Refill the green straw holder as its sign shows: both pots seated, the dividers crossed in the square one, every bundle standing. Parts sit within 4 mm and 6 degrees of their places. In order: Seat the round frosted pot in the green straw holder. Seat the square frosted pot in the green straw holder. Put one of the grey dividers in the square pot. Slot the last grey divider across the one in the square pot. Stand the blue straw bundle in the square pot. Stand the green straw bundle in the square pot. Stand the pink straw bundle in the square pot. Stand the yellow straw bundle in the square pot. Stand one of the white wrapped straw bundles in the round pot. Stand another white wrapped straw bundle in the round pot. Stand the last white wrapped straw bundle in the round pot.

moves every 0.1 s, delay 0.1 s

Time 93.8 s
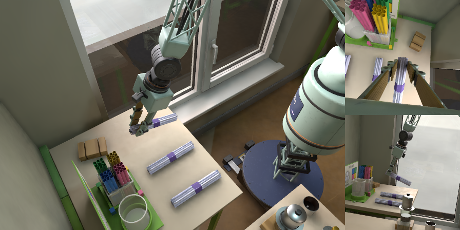C552 R463710401461592493447484583037e545525415

R506458467492499517500
R507464460491498517500
R510469455490497516500
R510472452489496516500
R510475449488495515500
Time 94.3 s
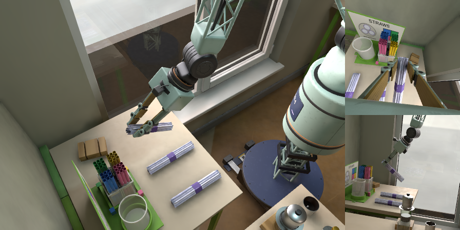C552 R467689384436575482452479585037e559514409

R510477447487495515500
R510478448486494515500
R510478449486494515500
R508479449485494514500
R505480449485494514500
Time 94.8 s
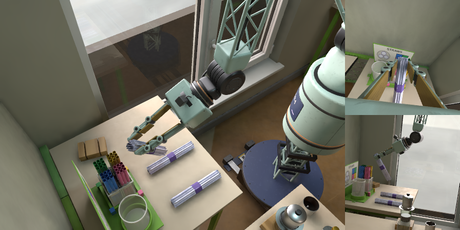C552 R473676358422551464450484585037e559517397

R500483450485494514500
R494487453484494514500
R488491456484494514500
R481496461485495514500
R478499468486496513500
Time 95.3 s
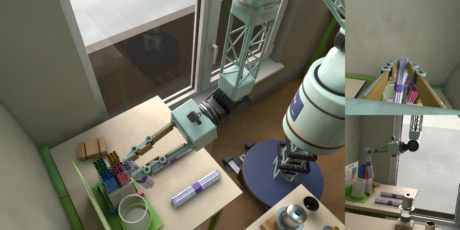C552 R472666334417522448446495584037e551530382

R480502478488497511500
R484504486492498508500
R491503494
R496503497498500501500
hold
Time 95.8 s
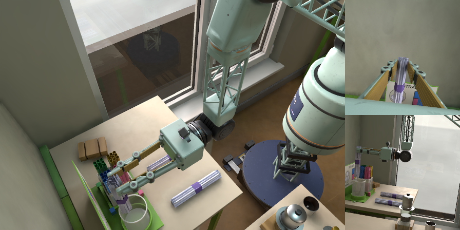C552 R464666324418500443443500582037e540548375

hold
R500501500
hold
R500505500
R499512500
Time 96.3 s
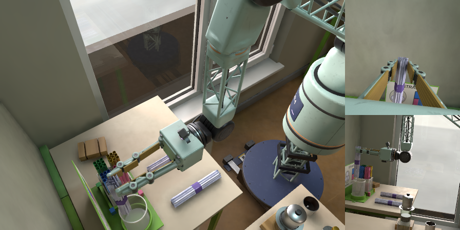C552 R464666323418500443443500582037e540549375

R499519500
R500521500500500501500
R501526500
R500533500
R499539500
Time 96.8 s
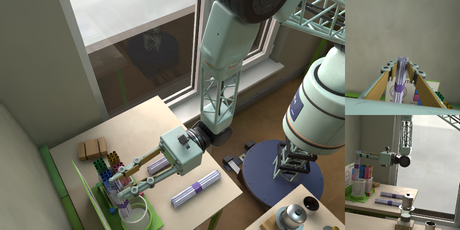C552 R464675323418499443443500582037e535558372

R499542500
R500542500
R501540500
R500534500
R500525500
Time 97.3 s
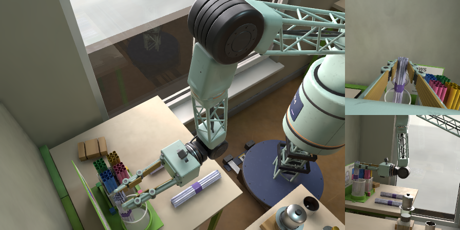C552 R463696323418499443443500582037e526579368

R500517500
R501512500
R500508500
R500504500
hold
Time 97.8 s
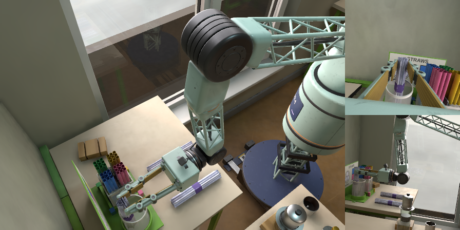C552 R463705323418499443443500582038e523589366

hold
R500500500
hold
R500500500500500500500
hold
R500500500500500500515
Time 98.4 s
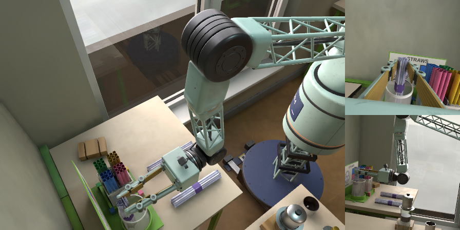C552 R463705323418499443443500582038e523588366

R500500500
hold
hold
R501500500
R509501506
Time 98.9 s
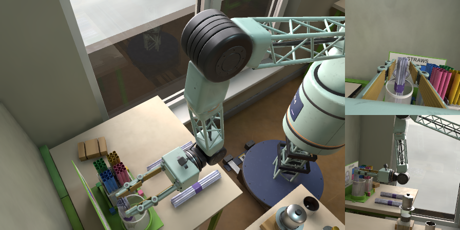C552 R463705323418499443443500582053e523589366

R519501513501500499500
R523501517504500496500
R521500515507500492500
R517502515510501489500
R513505517513501486500
